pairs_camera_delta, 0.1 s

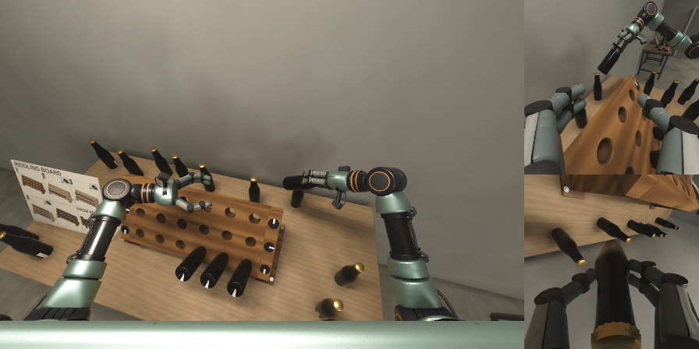R 167 25 672, -58 4 81, -78 -33 -54, 41, tips 0 -29 145, 12 29 146, -12 28 146. L -177 54 628, 96 -1 29, 19 76 -62, 74, tips 0 46 145, 12 -45 147, -12 -45 147. Base. Head 0 52. Camera 862, 0 -62 -78

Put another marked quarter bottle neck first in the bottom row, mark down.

R: position x=-30 y=-33 z=-16 rotation rx=+9.4 ry=-5.9 rz=-0.6 grip=-14 thumb thumb_x=+0 thumb_y=+32 thumb_z=-13 index index_x=+0 index_y=-27 index_z=-9 middle middle_x=+0 middle_y=-25 middle_z=-9 | L: position x=+25 y=-38 z=-7 rotation rx=-14.5 ry=+1.9 rz=-9.3 grip=+1 thumb thumb_x=+0 thumb_y=+0 thumb_z=+0 index index_x=+0 index_y=+0 index_z=+0 middle middle_x=+0 middle_y=-1 middle_z=+0 | base forward=+0 left=+0 turn_left=+0.0 | head pan=-0.1 tilt=+0.0
